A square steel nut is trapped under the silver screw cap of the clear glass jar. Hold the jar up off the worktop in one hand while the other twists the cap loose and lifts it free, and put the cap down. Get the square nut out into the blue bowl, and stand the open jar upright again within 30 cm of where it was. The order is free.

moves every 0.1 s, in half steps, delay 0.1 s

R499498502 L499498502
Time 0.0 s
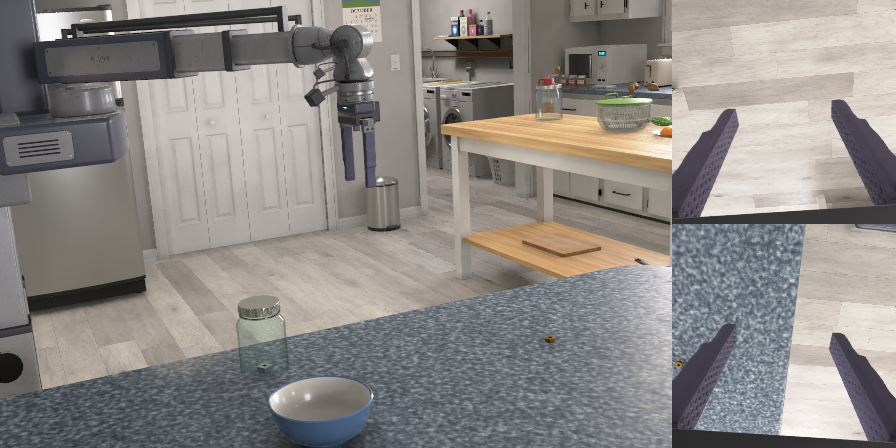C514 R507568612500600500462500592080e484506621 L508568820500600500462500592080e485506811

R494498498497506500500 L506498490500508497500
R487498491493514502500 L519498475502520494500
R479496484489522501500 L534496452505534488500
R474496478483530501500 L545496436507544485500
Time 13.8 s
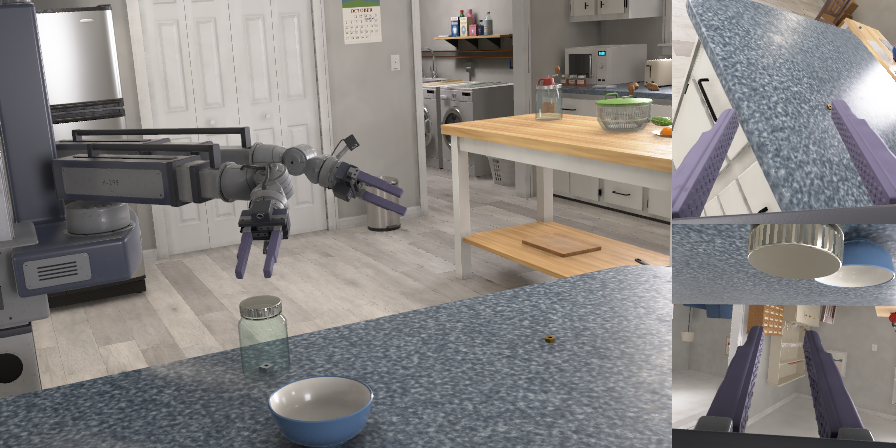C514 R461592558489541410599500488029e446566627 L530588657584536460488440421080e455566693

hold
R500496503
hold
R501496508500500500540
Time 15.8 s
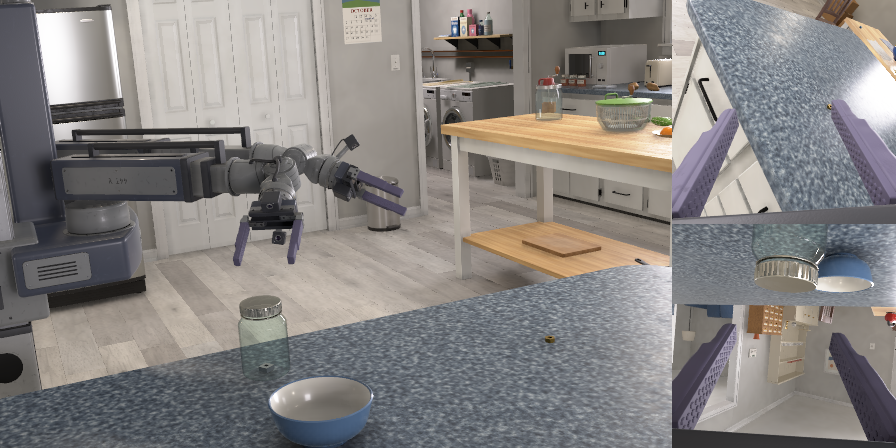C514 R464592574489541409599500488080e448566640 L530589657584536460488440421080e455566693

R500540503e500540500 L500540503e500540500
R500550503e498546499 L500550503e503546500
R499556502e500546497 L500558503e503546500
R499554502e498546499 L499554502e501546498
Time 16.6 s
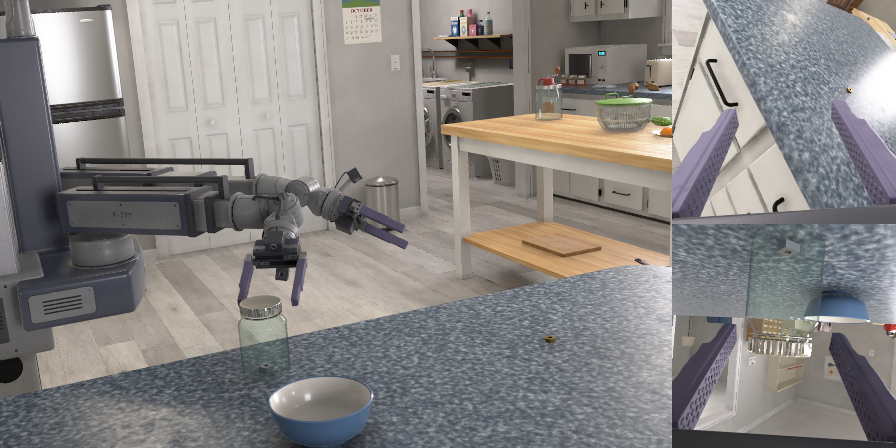C514 R464611575489542410599500488080e448583640 L530608657584538460489441420080e455583693

R497548503e497546500 L499548502e500546500
R499542502e499546502 L500542503e499546502
R500532503e500542503 L500532503e497542503
R500516503e500524503 L499516504e497524503
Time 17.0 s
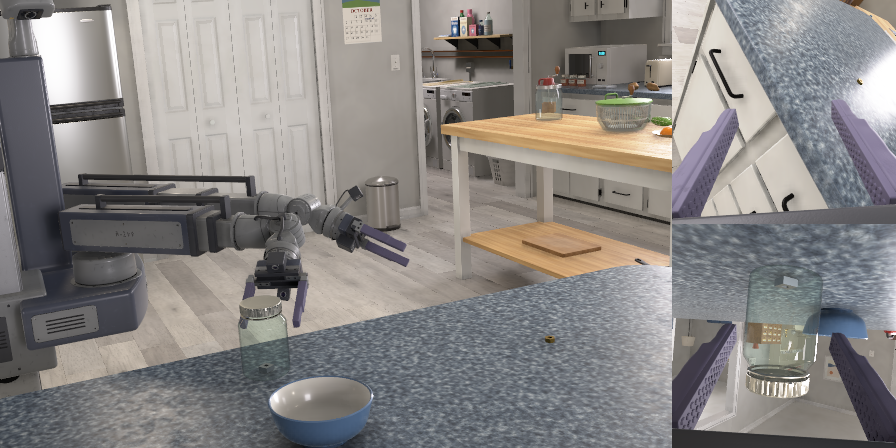C514 R464621575489541409599500488080e448595640 L530618657584536460488440421080e455595693

hold
hold
hold
hold
R496498489
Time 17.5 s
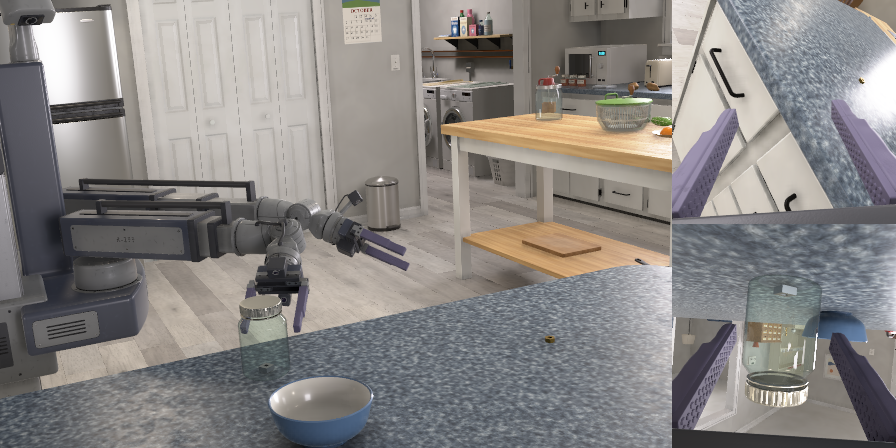C514 R464622575489541409599500488080e448596641 L530619657584536460488440421080e455596693

R494498476
R495498469
R495498469
R495498469
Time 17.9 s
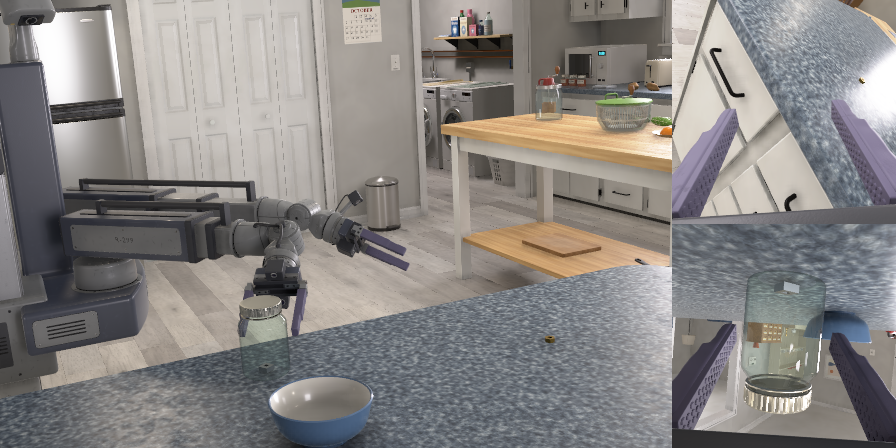C514 R463622570489541409599500488080e447596637 L530619657584536460488440421080e455596693

R495496472
R495496475
R496498478
R497498479
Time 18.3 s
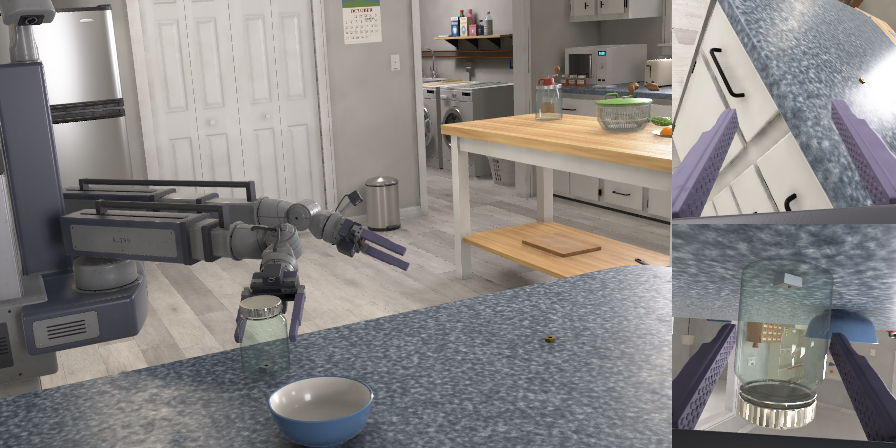C514 R462622563489541409599500488080e447596631 L530619657584536460488440421080e455596693

R497496479
R496496480
R497496482
R498498490
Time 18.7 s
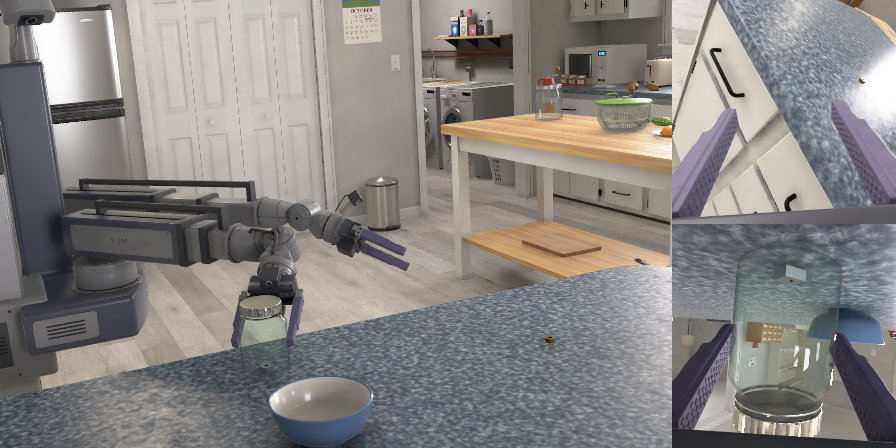C514 R462622559489541409599500488080e447596628 L530619657584536460488440421080e455596693

hold
hold
R499496502498500499460
R499496502498500499460
R499498502500500500460
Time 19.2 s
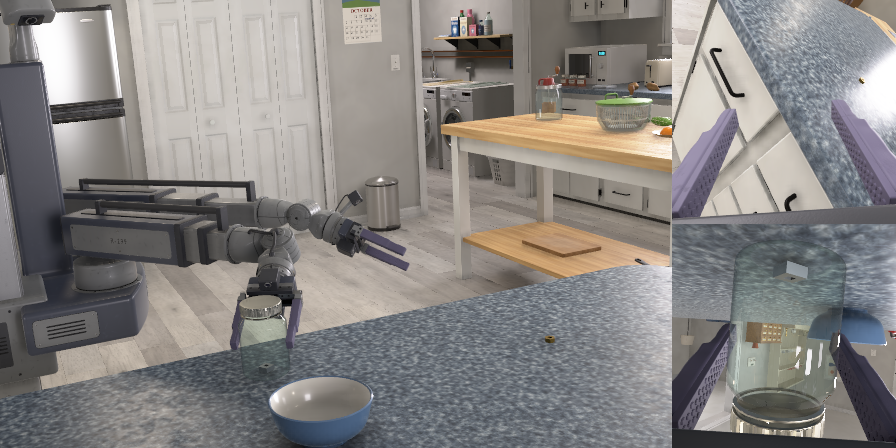C514 R462622558489541409599500488080e447596627 L530619657584536460488440421080e455596693

hold
R500498503500500500460
R500498503500500500490 L500498500
R500498503500500500490
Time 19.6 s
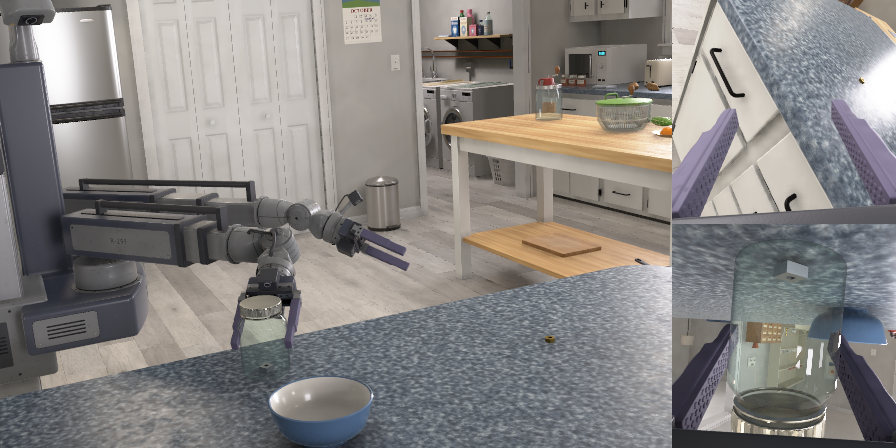C514 R462622558489541409599500488077e447596627 L530619657584536460488440421080e455596693

R499498502500500500490
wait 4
R500494503 L499494502
R500486503e500488500 L499486502e500488500
R499472502e500476500 L499474502e500476500
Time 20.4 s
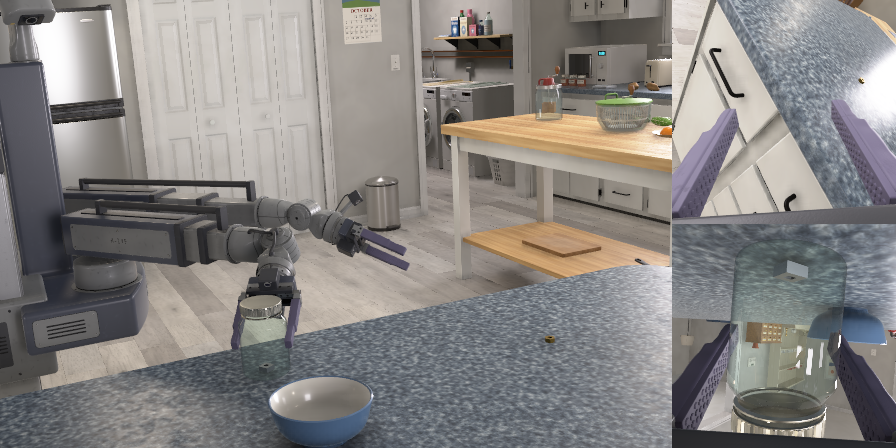C514 R462622558489541409599500488077e447596627 L530618657584536460488440421080e455596693

R499458502e500464500 L499460504e500464500
R499446502e502456501 L499448504e499456502
R500438503e500454503 L499438502e497454500
R500436503e500454503 L499438502e497454500
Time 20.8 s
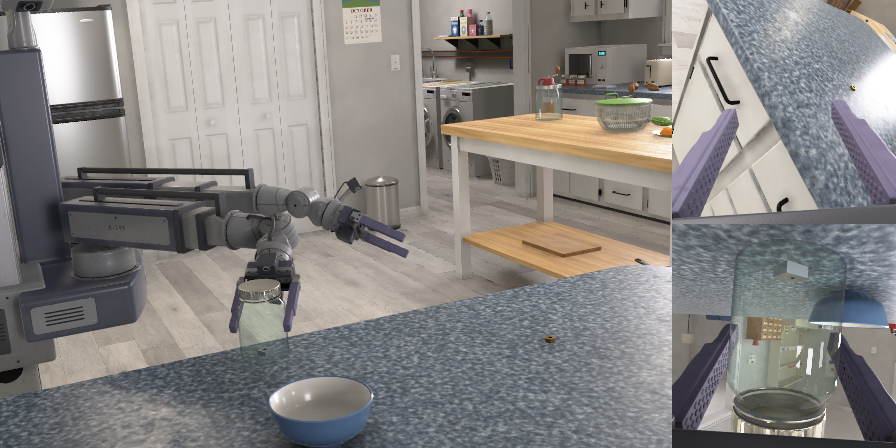C514 R462613557489540409599500488077e447589627 L530610657585535460488440421080e455589693

R500442503e500454503 L499444502e500454500
R499444502e500454500 L500446503e500454500
R499446502e500454500 L500446503e500454500
R499444502e500454500 L500444503e500454500
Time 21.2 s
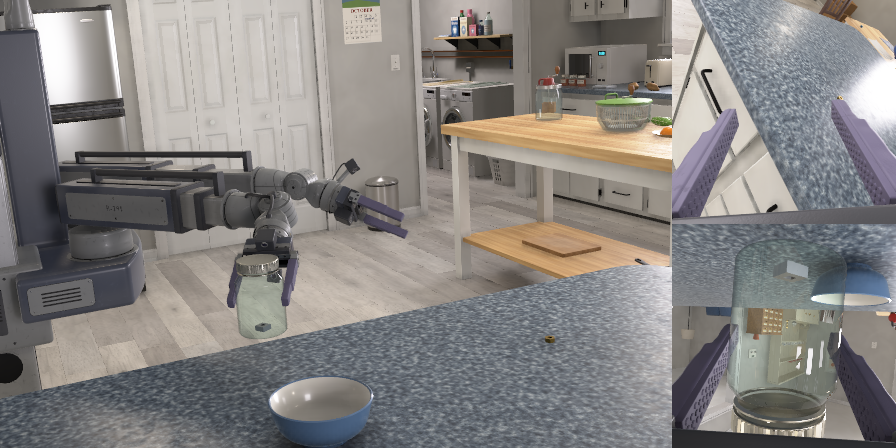C514 R462603557489539409599500488077e447579627 L530600657585534460487440421080e454579693

R497444503e500454500 L499446502e500454500
R499444502e500454500 L499446502e500454500
R500446503e500454500 L499448502e500454500
R500446503e500454500 L499446502e500454500
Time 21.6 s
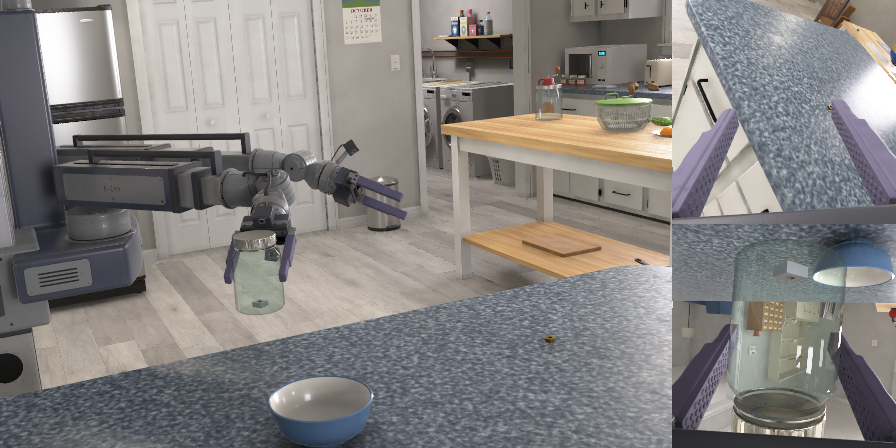C514 R462592557489539409599500488077e447569627 L530589657585534460487440421080e454569693

R500446503e500454500 L499446502e500454500
R499450502e500454500 L499452502e501454498
R497462503e500458497 L500464503e504458498
R497476503e500474497 L500478503e503474500
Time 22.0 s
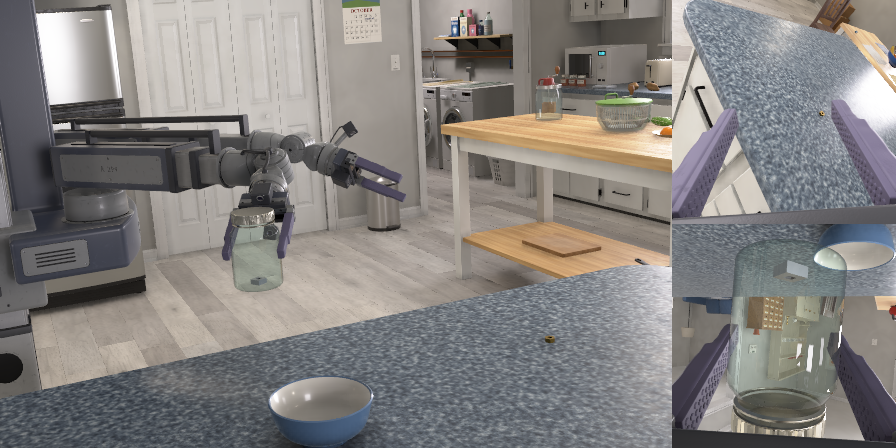C514 R462582557489540409599500488077e447557627 L530579657584536460488440421080e455557693

hold
hold
hold
R500496503
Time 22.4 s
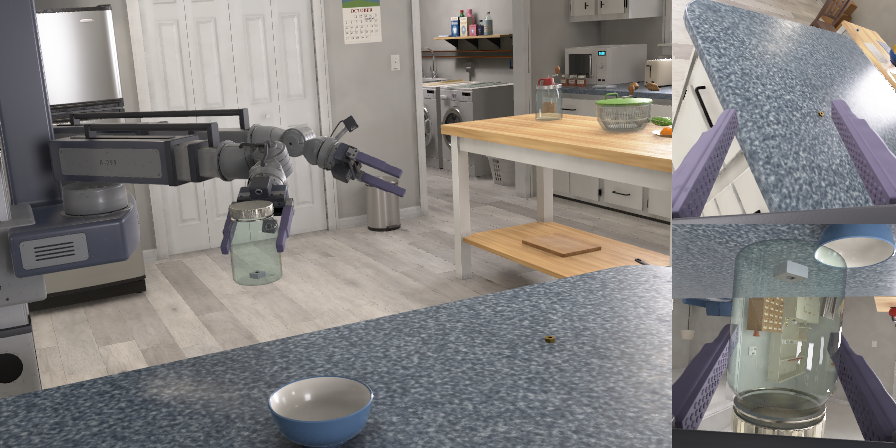C514 R462582558489541409599500488077e447556627 L530579657584536460488440421080e455556693

hold
R499502502503498505500 L497500497497500503500
R498514499511492512500 L498508487495502509500
R500530494520486523500 L495518472490502515500
R501544496528480532500 L493524459486504522500
R504552495534472540500 L488530447484506528500
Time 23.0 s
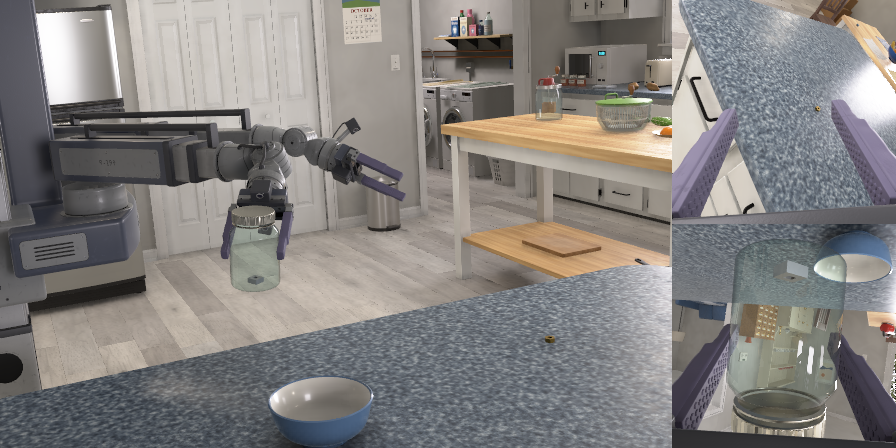C514 R462586557490548413599512495077e447556623 L529581653581541457492435424080e457556690

R505558497538464541500 L484532436482508532500
R510558498540456543500 L479530429481508534500
R511556502540450540500 L473526424481510534500
R514550502538446536500 L469522420481512534500
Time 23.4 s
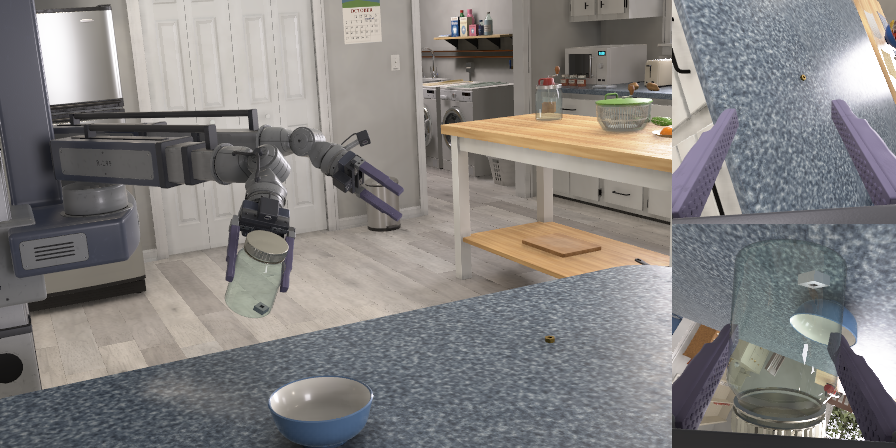C514 R463599555495568427588538529077e446556615 L526588639568551447504426433080e462556683

R517546504535442530500 L466518417481514534500
R523540504530438526500 L463512415481516534500
R524534505527434521500 L460508415481516531500
R527526505524432515500 L456502414482518530500
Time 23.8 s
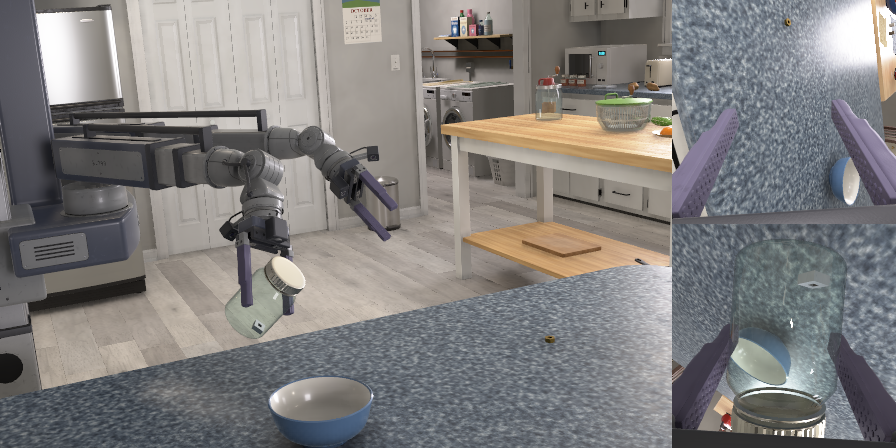C514 R467607556504582443562542566077e445556608 L520592623551557436516420442080e466556676

R529518504519430511500 L454496412482520530500
R533510502515428507500 L453492414484520528500
R534504500510426501500 L453490414485520527500
R535496496504424495500 L450486414486522525500
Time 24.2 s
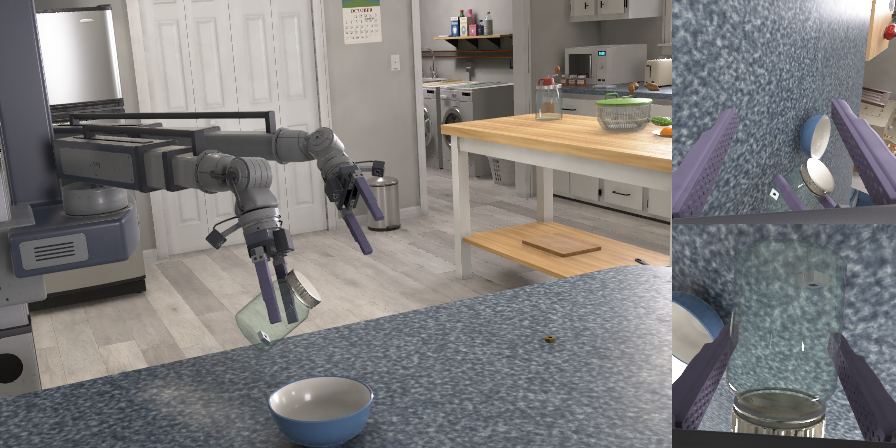C514 R474613556523591465512533594077e442556595 L509592602526557422527418449080e472556663

R535488493497426492500 L449484416486522525500
R535480490492428488500 L447480417489522522500
R535474488488430484500 L448480420489522519500
R531468482482432481500 L449480421490520518500
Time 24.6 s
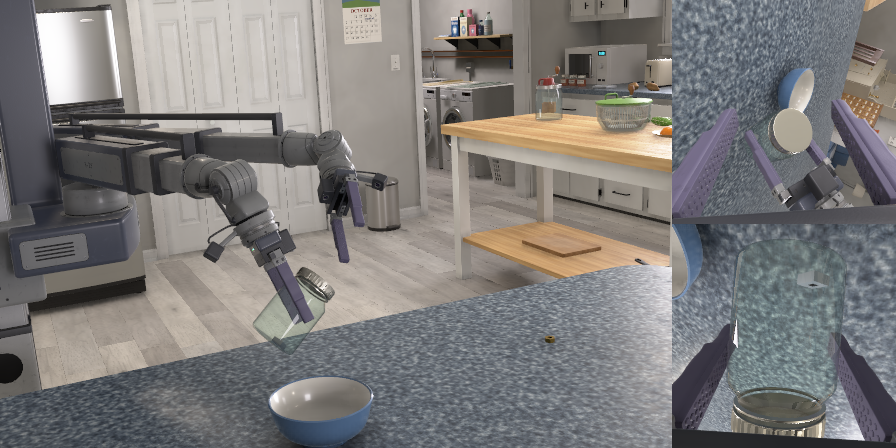C514 R481611554542588479471535589077e439556587 L500589586507553416533419451080e475556653

R527464481477442480500 L454484431493518515500
R521464481477452480500 L461488442495516512500
R516468485479462482500 L468490454496514507500
R509476489485474487500 L479492469499508504500
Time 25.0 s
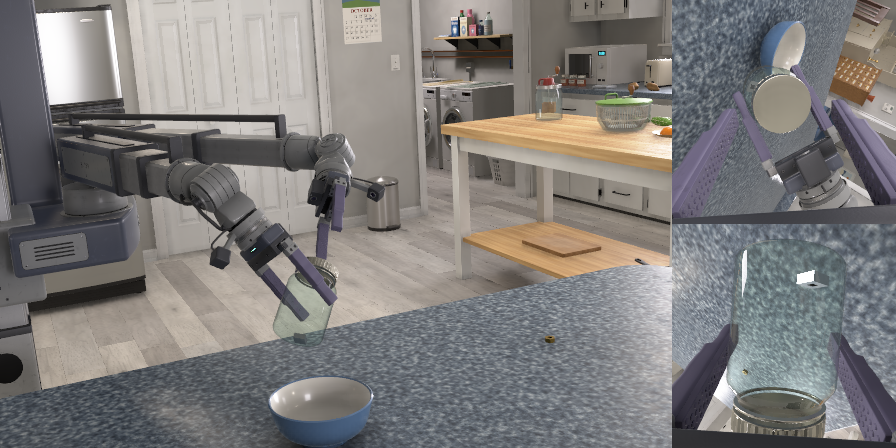C514 R487605550561579489443552564077e435556578 L490587571490549413535420451080e477556641

R504484498 L491494486499504502500
hold
hold
R499496502499500502500
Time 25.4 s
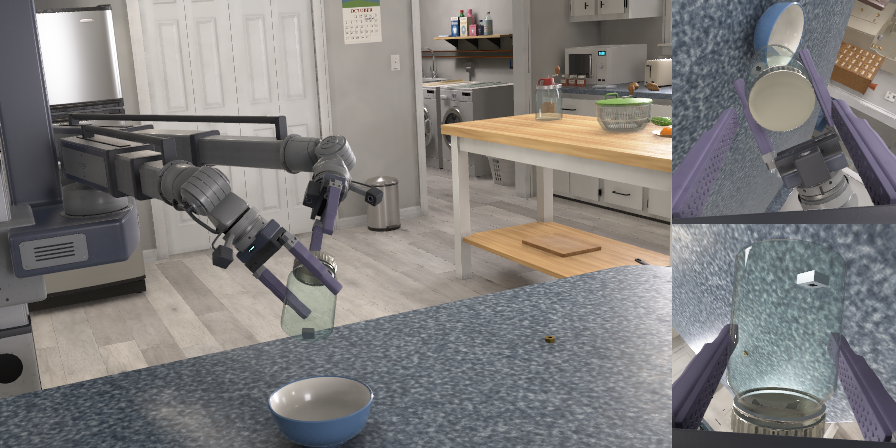C514 R488603548566574492440560553077e433556575 L488586566485548414534421450080e477556636

L499496502
hold
hold
L499496502
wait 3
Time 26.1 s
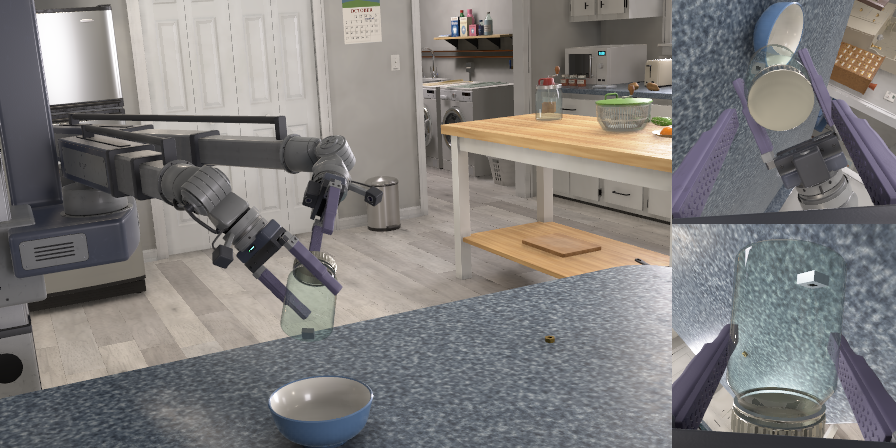C514 R488603548566575491440560553077e433556575 L488586566485548414534421450080e477556636

L498502490503502497500
L494508479505502494500
L491512474508504494500
L493514478508504494500
L496512480508504494500
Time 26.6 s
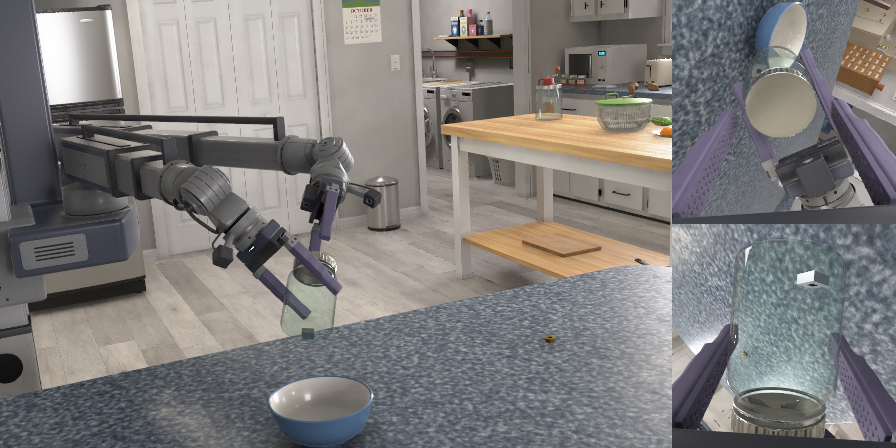C514 R488603548566575491440560553077e433556575 L487588562486551415531421447080e476556632

L498510485505502494500
L496506489505502494500
L497504492
hold
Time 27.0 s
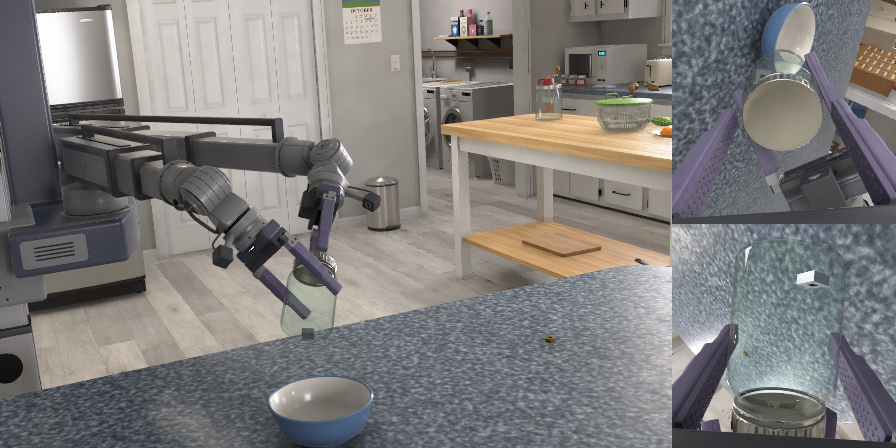C514 R488603548566575491440560553077e433556575 L486591558486556418526423442080e476556626

hold
L500496503500500500500
L500496503500500500460
L500496503500500500460
L500496503500500500460
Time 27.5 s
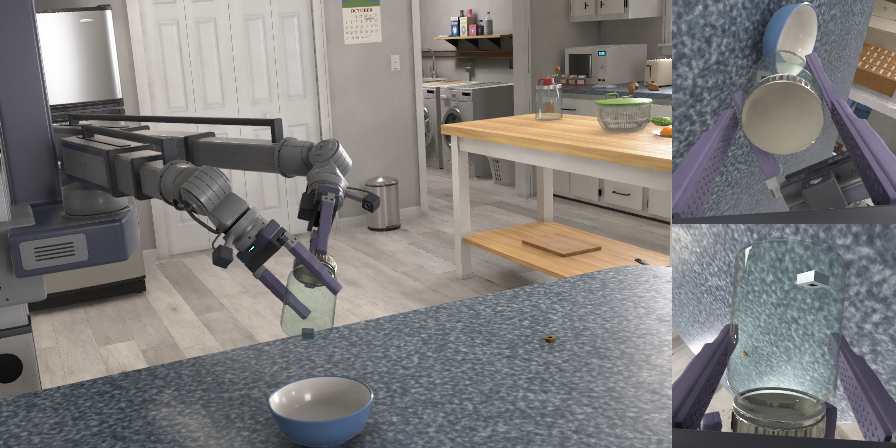C514 R488603548566575491440560553077e433556575 L486592557486557419526423442080e476556626

hold
L499496502500500500460
L499496502500500500490
L499494502499496507490
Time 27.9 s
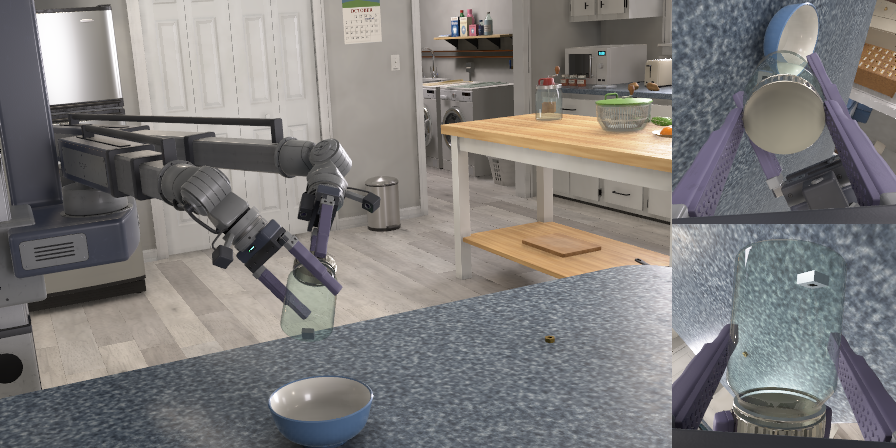C514 R488603548566575491440559553077e433556575 L486592558486557419526423442067e476556625

L500494503503486521490
L500494500506472539500
L502492501507458559500
L502490501509448572500
